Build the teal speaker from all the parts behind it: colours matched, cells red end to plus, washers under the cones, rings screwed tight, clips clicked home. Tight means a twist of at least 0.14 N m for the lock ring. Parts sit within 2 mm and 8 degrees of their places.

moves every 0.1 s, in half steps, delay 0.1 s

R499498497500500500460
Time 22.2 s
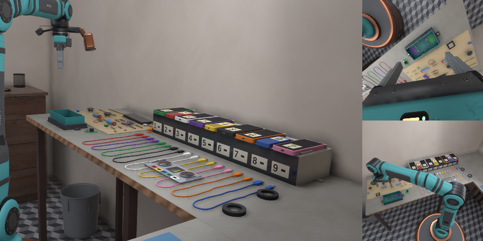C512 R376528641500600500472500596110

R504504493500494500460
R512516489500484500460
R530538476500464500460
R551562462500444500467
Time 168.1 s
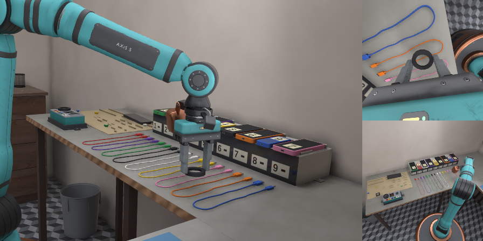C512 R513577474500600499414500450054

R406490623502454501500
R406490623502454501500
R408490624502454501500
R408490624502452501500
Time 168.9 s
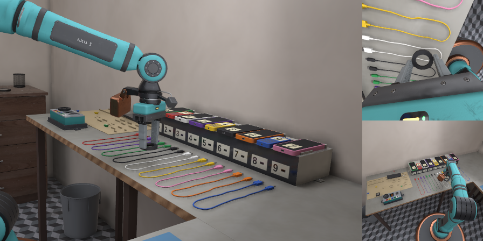C512 R480574517500600499457499410054

R406490623502452501500
R408490624502452501500
R409490622502454501500
R409492622502452501500
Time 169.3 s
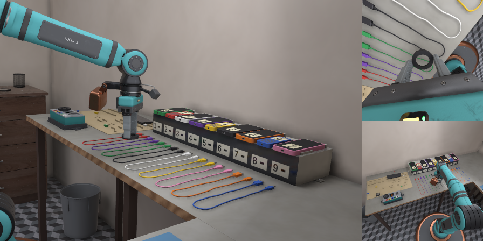C512 R463573539501600499485499401054

R409490622502452501500
R408490624503452502500
R408490624503452502500
R408490624502452501500
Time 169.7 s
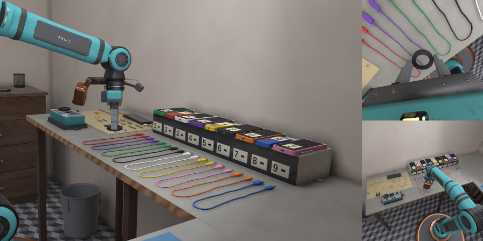C512 R447571561501600499514499401054

R408490624502452501500
R408492624501454503500
R406492623501454503500
R408490624501452503500
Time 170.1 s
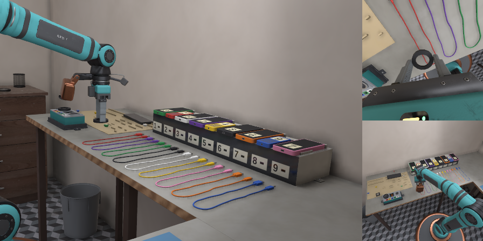C512 R430570583501600499543499410054

R408490624502452501500
R408490624502452501500
R406492623502452501500
R408490624501452503500
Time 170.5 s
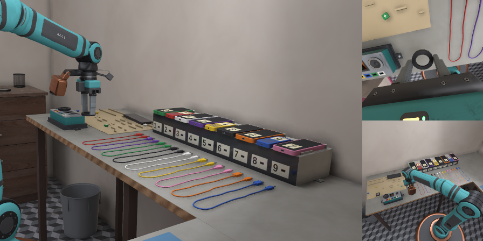C512 R414568605501600499567499426054

R409492622501454503500
R419494610501458503500
R431498591502466501500
R454508560502476501500
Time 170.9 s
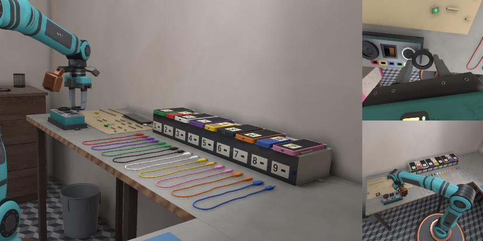C512 R398568625500600499585499448054

R473518535502486501500
R489518514502494501500
hold
R498500499
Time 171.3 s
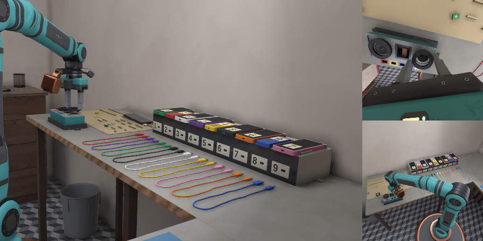C512 R393570632500600499589500455054

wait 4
R501498496
hold
R499498494
hold
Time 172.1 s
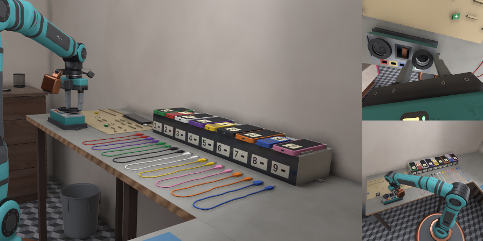C512 R393571631500600500589500455054

hold
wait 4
R498504499
R498512499
R498518499500502500500
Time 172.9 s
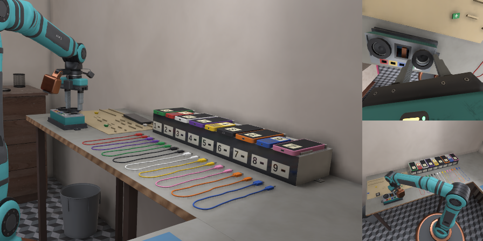C512 R393571631500600500589500455054

R499516497500508500500
R499510497500546500500
R499504497501588498500
R499500497501618498500
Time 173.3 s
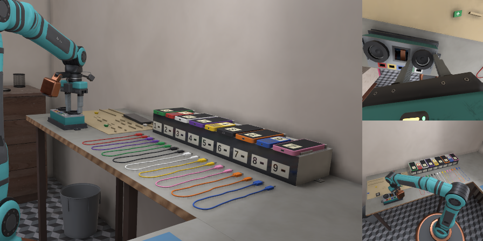C512 R393574631500600500585500448054

R499500497500628500500
R499500497500630500500
R499500497500630500500
R499500497500628500500
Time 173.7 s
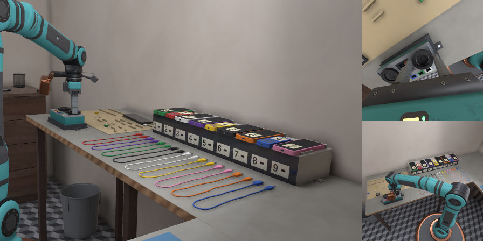C512 R393574631500600500525500403054

R499500497500628500500
R499500497500630500500
R499500497501630498500
R499500497501630498500
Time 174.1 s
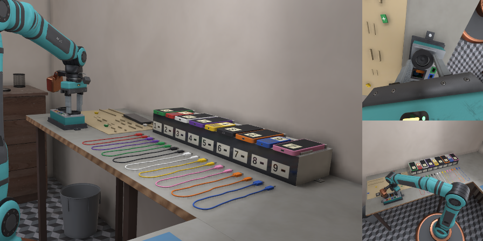C512 R393574631500600500448500415054

R499500497500630500500
R499500497500630500500
R499500497500630500500
R498500499500628500500
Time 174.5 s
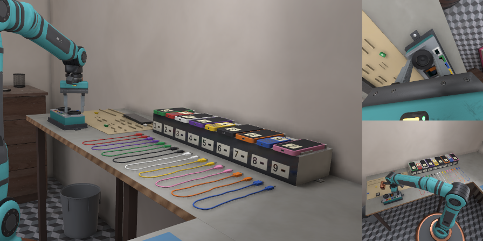C512 R393574631500600500402500479054

R498500499500628500500
R498500499500628500500
R498500499500630500500
R498498499500630500500
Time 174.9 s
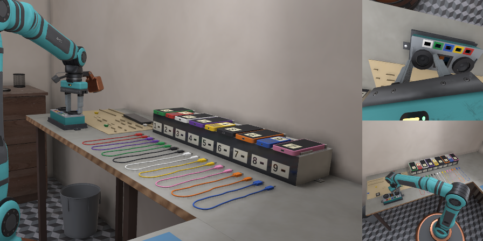C512 R393574631500600500417499556054

R498498499500630500500
R498498499500628500500
R499498497500628500500
R499498497498628499500
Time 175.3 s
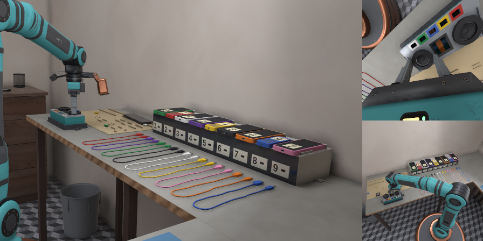C512 R393574631500600500484500599054

R499498497498628499500
R498498499500628500500
R498498499500628500500
R498498499500630500500
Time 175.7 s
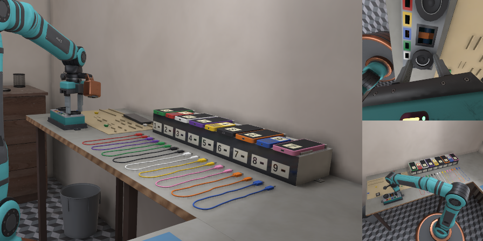C512 R393574631500600500560500580054

R498498499500628500500
R499498497500608500500
R499498497500566500500
hold
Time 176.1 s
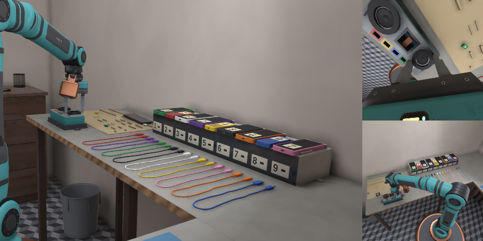C512 R393574631500600500599500514054

hold
hold
R499498497500500500510
R498498496500492500508
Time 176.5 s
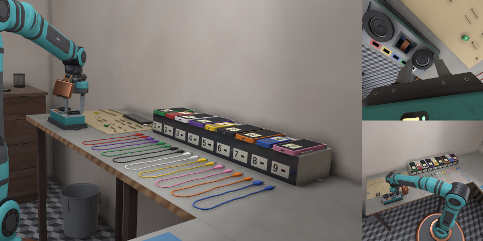C512 R393574631500600500600500502054

R498498496500456500500
R497496498500412500500
R498496499500382500500
R498498499500374500500
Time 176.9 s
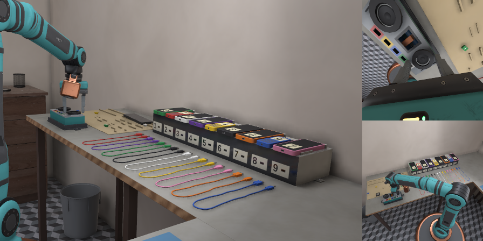C512 R393574631500600500594500535062

R499498497500372500500
R499498497500372500500
R499496497500372500500
R498496499502374501500
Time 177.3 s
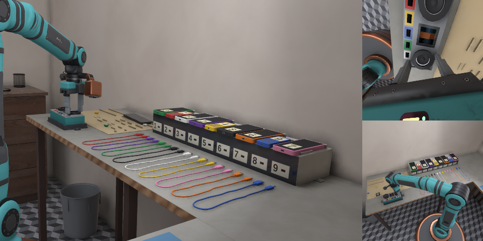C512 R393574631500600499549501587062

R498498499502374501500
R499498497502374501500
R499498497501372498500
R499496497501372498500
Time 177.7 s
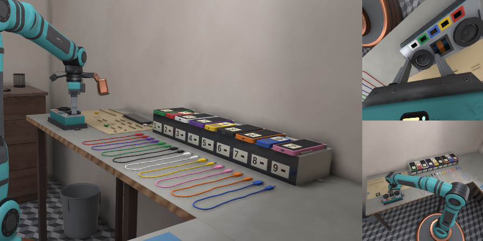C512 R393574631500600500462500592062

R498496499500372500500
R499498497500374500500
R499498497502374501500
R499498497502372501500
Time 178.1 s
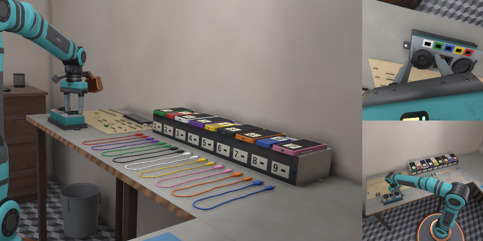C512 R393574631500600499411501546062

R499496497500372500500
R498498499500392500500
R498498499500436500500
R499498497500474500484
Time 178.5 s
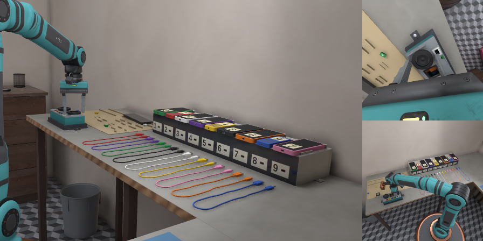C512 R393574631501600500407501464062

R499498497500496500500
hold
hold
R498498499500522500500
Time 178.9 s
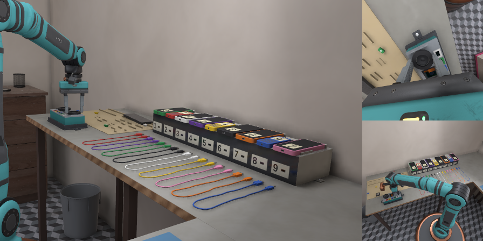C512 R393574631501600500409501459050

R498498499500562500500
R498498499502602501500
R499498497502622501500
R499498497500628500500
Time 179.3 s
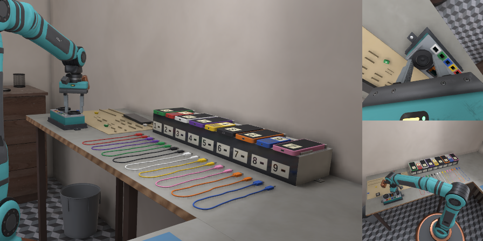C512 R393574631500600500401500490050

R499498497500628500500
R498498499500628500500
R498498499500626500500
R498498499500626500500
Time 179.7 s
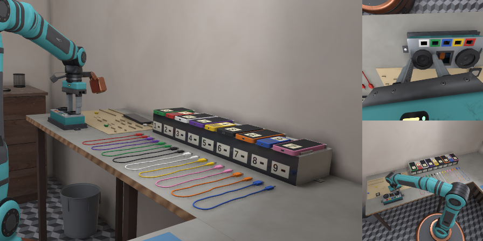C512 R393574631500600500431500572050

R498498499500628500500
R498498499501628498500
R499498497501628498500
R499498497500626500500
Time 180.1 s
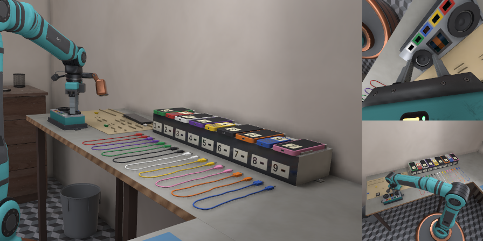C512 R393574631500600500494500600050

R499498497500628500500
R498498499500628500500
R498498499500628500500
R498498499500626500500
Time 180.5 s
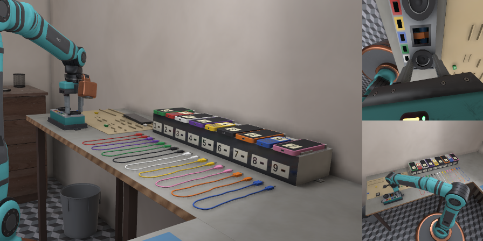C512 R393574631500600500575500567050

R498498499500624500500
R499498497500592500500
R499498497500548500511
hold
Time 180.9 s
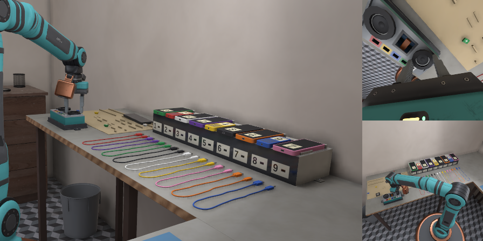C512 R393574631500600500600500504051

hold
hold
R497496498501496498500
R498496499501462498500
R498496499500418500500
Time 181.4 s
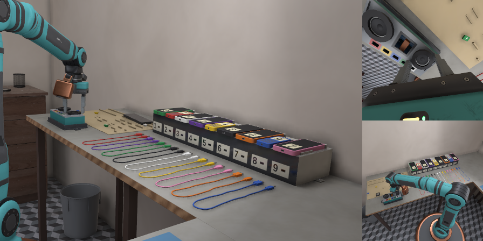C512 R393575631500600500600500503061

R499498497500382500500
R499498497500370500500
R498498496500368500500
R498498499500368500500
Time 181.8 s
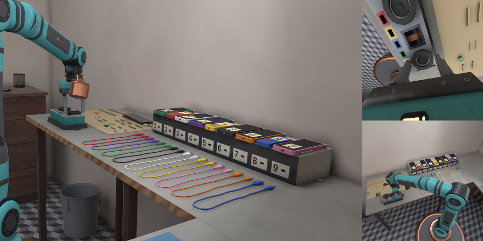C512 R393574631500600500586500551061

R498498499500368500500
R499496497500368500500
R499496497500368500500
R499498497502370501500
